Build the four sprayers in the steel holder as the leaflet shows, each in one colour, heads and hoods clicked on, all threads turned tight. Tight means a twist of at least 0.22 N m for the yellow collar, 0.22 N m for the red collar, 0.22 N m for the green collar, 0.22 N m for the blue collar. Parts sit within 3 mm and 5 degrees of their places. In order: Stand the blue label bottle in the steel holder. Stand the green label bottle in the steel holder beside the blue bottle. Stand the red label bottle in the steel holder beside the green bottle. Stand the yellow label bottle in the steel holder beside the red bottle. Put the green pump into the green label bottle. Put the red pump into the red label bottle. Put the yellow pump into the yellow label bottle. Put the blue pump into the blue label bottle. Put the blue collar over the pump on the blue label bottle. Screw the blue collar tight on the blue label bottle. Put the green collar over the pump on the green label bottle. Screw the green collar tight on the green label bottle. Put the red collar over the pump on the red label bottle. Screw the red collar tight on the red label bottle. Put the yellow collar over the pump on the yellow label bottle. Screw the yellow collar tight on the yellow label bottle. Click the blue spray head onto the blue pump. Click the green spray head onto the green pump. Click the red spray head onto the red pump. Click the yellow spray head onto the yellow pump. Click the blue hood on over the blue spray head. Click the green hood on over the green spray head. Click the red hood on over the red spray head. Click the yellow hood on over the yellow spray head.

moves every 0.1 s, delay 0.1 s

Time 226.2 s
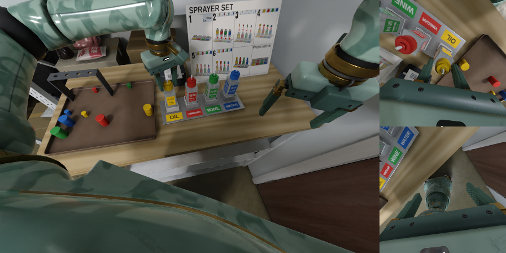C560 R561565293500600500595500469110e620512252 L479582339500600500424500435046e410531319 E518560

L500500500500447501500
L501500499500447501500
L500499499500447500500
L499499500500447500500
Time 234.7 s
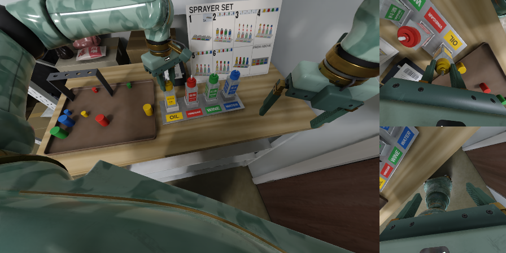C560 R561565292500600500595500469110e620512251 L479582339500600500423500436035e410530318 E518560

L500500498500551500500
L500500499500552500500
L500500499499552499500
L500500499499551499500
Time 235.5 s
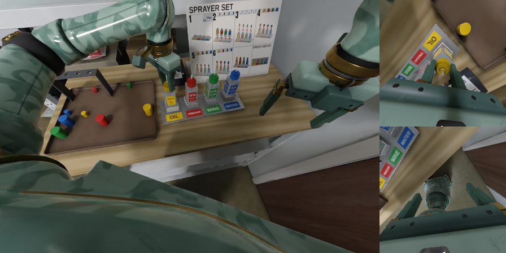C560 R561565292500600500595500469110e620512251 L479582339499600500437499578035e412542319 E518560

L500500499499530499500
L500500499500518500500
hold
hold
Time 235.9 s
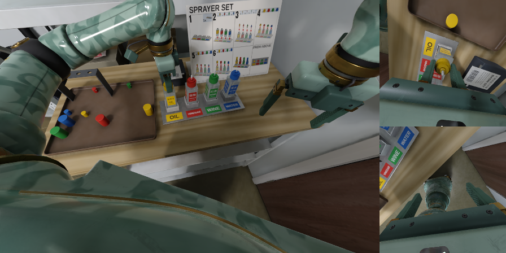C560 R561565292500600500595500469110e620512251 L479582339499600500468500595035e413545319 E518560

L500500500500501500515
hold
hold
hold
L499498499
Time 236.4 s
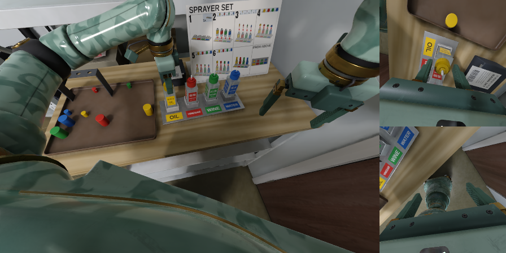C560 R561565292500600500595500469110e620512251 L479583339499600500469500595050e413545319 E518560

L500492499
L499484499
L497474499500499500500
L491468499500495500500
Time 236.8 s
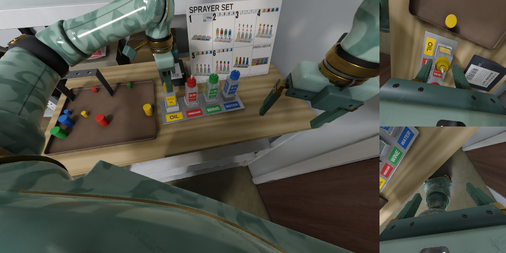C560 R561565292500600500595500469110e620512251 L479579339499600500469500595050e413543319 E518560

L476478498500486500500
L460493496500476500483
L447502495499468500500
L440506495499462500500
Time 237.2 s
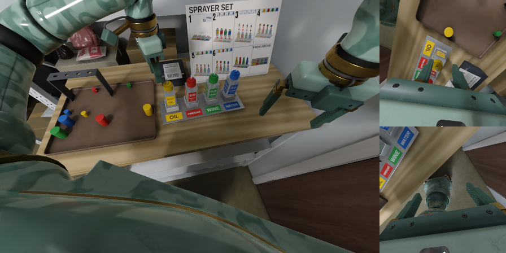C560 R561565292500600500595500469110e620512251 L469570338500600500450500587033e403535315 E518560

L438508495500460501500
L438510494500460501500
L438511495499460500500
L438512495499460500500
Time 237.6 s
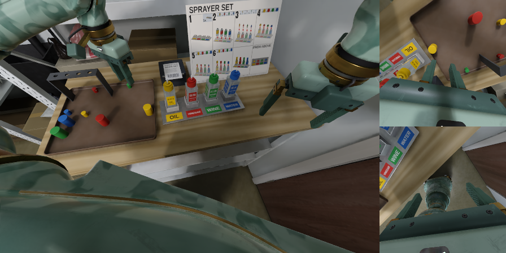C560 R561565292500600500595500469110e621512251 L442574335500600500410500543033e382534297 E518560

L439513495500460501500
L439514495500460501500
L439514495500460501500
L439515495500460501500
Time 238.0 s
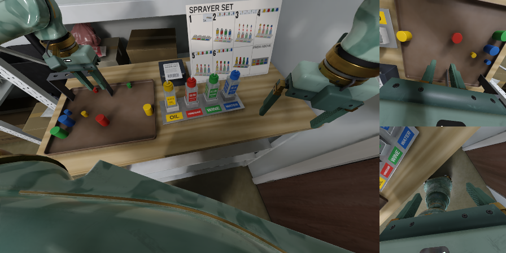C560 R561565292500600500595500469110e621512251 L414580333501600500402501482033e370533277 E518560

L439517495500460501500
L440518495500461501500
L443519495500462501500
L447521496500464501500
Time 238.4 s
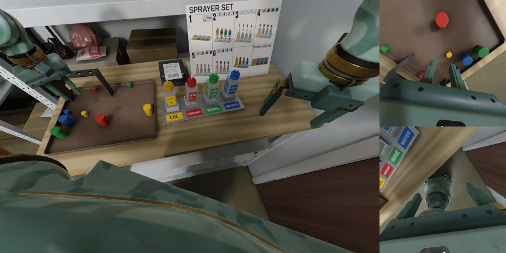C560 R561565292500600500595500469110e621512251 L387587330500600500430500428033e365529262 E518560

L459520497500472501500e499501494
L473517498500481500500e499505496
L486512500501489500500e500501500
L495507500e500500501
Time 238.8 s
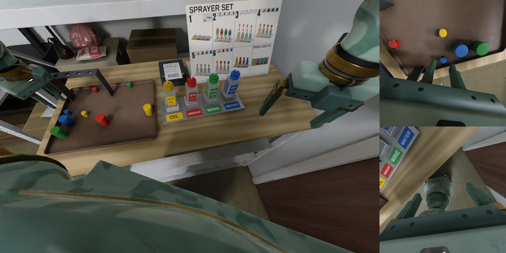C560 R561565292500600500595500469110e621512251 L368596329500600500468500405033e365530258 E518560

L499503499500499501500
hold
hold
hold
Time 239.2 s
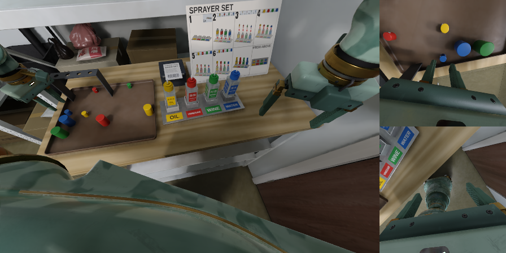C560 R561565293500600500595500469110e621512252 L367599329500600500472500404033e365530258 E518560

hold
hold
L500505499
L501511499
L501518499
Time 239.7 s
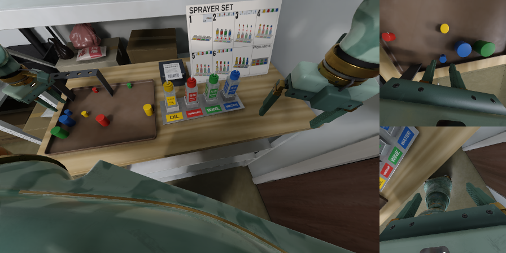C560 R561565293500600500595500469110e621512252 L367600329500600500472500404033e365530258 E518560

L500523499
L500519500
L500512500
L500507499
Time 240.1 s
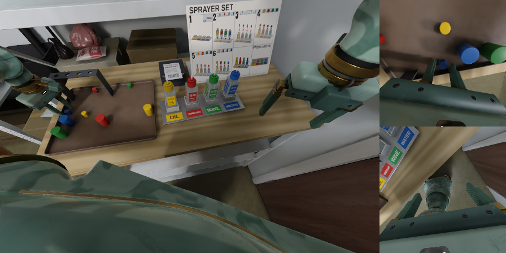C560 R561565293500600500595500469110e621512251 L367609329500600500472500404033e365531260 E518560

L500505499
hold
hold
L500499500500500499467
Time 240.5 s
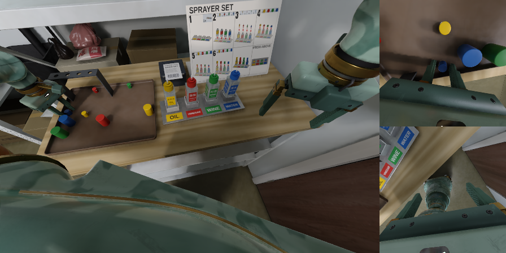C560 R561565293500600500595500469110e621512251 L367611328500600500472500404033e365531261 E518560

hold
L500500500500500500500
hold
hold
L500499499
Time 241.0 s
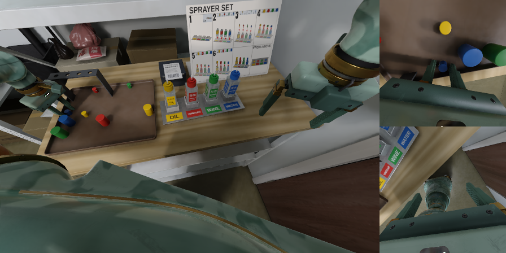C560 R561565293500600500595500469110e621512252 L367611329500600500472500404032e365531261 E518560

hold
hold
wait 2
L500495500
L500490500
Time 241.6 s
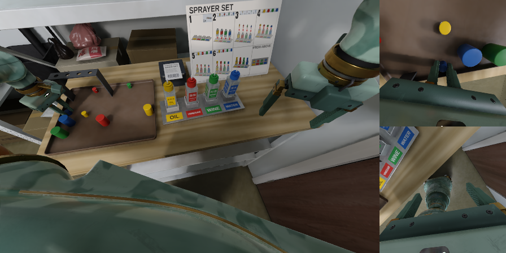C560 R561565293500600500595500469110e621512252 L367611328500600500472500404019e365531261 E518560

L502482500500498500500
L507474500500496500500
L522469502500491500500
L537467505499485500500
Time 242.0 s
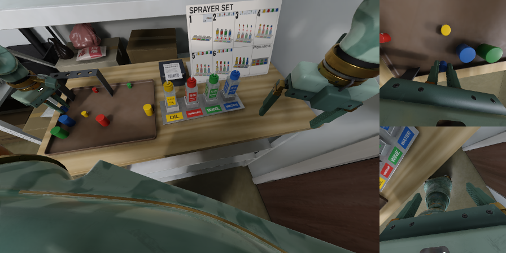C560 R561565293500600500595500469110e621512252 L369603329500600501475501403019e365530259 E518560

L548469506499482500500
L554474507499481499500
L557478507499480499500
L559480508499479500500
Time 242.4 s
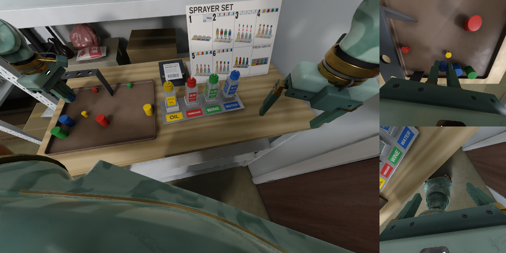C560 R561565293500600500595500469110e620512252 L388590332500600501501501400019e366529263 E518560

L560482508499480500500
L560484508499480499500
L559486508499480499500
L559486507500480500500e525509545
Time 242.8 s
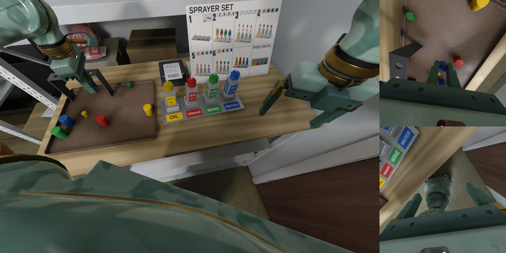C560 R561565293500600500595500469110e620512252 L414581336500600500532500405019e370533279 E518560

L560487507500479500500e528503544
L560487508500479500500
L559488508499480500500
L559489508500480500500
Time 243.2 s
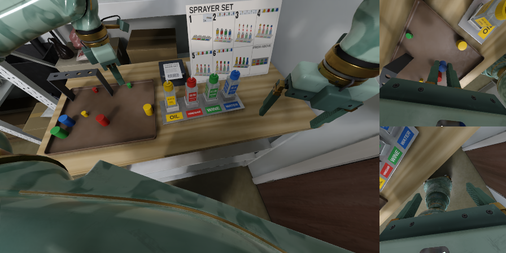C560 R561565292500600500595500469110e620512252 L441575340499600500560501420019e383535299 E518560

L560490507500479500500
L560490507500479499500
L560490508501480499500
L560491508501480499500
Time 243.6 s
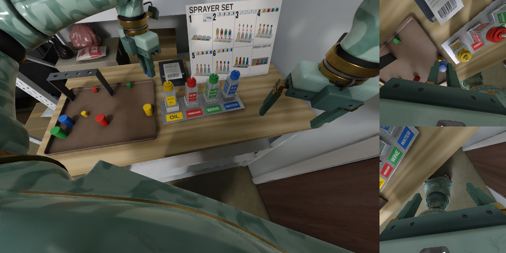C560 R561565292500600500595500469110e620512251 L468571343499600499581501442019e404531315 E518560

L561492508500479499500e555490518
L561493509500479499500
L561495509501480499500
L561495508501480499500
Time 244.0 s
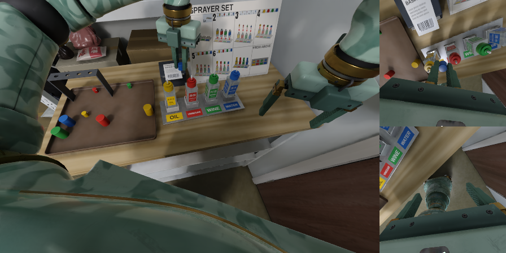C560 R561566293500600500595500469110e620512252 L495568348499600499595501470019e429525324 E518560

L561495508501479499500
L560497509501479499500
L558499509501481499500
L554500509501482499500
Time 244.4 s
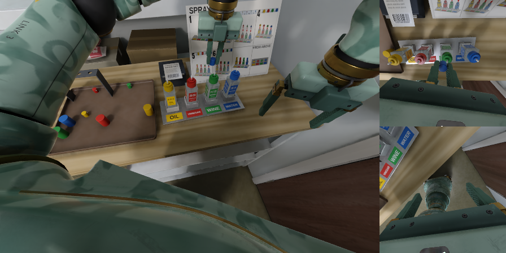C560 R561566293500600500595500469110e620512252 L522566352499600499600501501019e457520323 E518560

L542503507501486499500
L530505505502491499500
L518506504501495499500
L509506502
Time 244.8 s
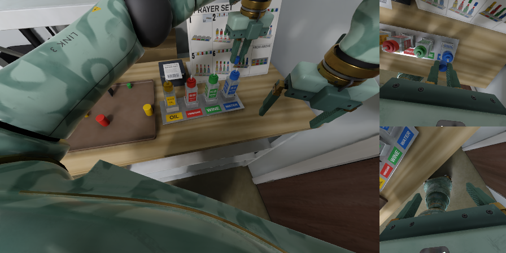C560 R561566293500600500595500469110e620512252 L541566355499600500598501522019e483521313 E518560

L503504502501499499500
hold
hold
hold
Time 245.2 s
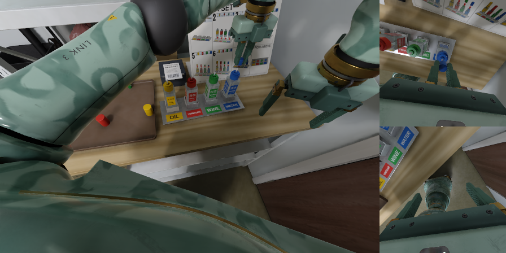C560 R561566293500600500595500469110e620513252 L543568355500600500597500524019e488522310 E518560

hold
hold
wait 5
L500504498
L500508497
